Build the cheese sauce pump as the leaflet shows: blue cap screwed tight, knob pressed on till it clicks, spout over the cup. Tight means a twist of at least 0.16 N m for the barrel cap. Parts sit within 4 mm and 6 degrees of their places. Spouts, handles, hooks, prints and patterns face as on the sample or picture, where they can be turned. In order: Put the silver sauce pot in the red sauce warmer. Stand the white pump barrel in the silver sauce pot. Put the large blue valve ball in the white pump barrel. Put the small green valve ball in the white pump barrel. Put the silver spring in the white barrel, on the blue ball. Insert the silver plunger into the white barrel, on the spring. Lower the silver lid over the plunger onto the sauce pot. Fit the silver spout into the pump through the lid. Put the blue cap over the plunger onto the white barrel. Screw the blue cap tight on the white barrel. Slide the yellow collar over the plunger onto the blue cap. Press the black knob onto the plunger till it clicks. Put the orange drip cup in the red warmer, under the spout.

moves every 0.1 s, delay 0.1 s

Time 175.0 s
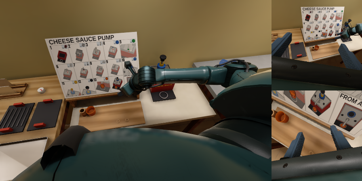C552 R483626344454582534563503578062e585574323 L405532264520540589597506476110e383582199 E475552

R454526483502486503500e465518504
R453525485503487503500e463518502
R453525487503487502500
R453525488502487502500
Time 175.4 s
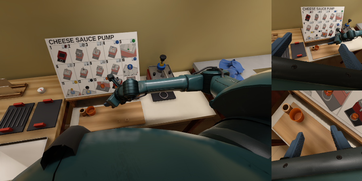C552 R463636336445579527546502589062e570582324 L405532264520540589597506476110e383582199 E475552

R455524491502488502500
R458522493502489503500
R468517495502491502500
R478511496501494501500
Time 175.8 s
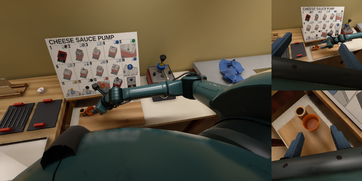C552 R445646332438576519530500595062e554588323 L405532264520540589597506476110e383582199 E475552

R490505499501497501500
R497502500
hold
hold
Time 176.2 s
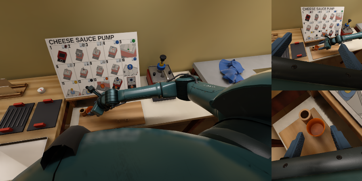C552 R441649332437575518526499596062e548589322 L405532264520540589597506476110e383582199 E475552

R495505500500500500504e493499500
R490510500
R486514501
R487516502
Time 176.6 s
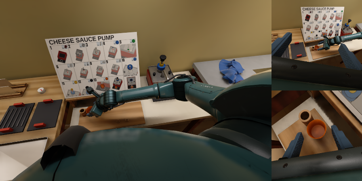C552 R438651332437575518526499596066e546589322 L405532264520540589597506476110e383582199 E475552

R488514502
R490512502
R494508501
R498503501
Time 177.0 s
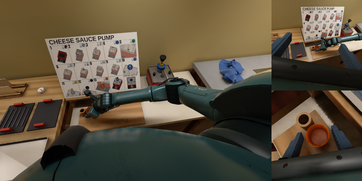C552 R433657333437575518526499596066e540591320 L405532264520540589597506476110e383582199 E475552

hold
hold
R500500500500501500497
hold
R500500499500500500497
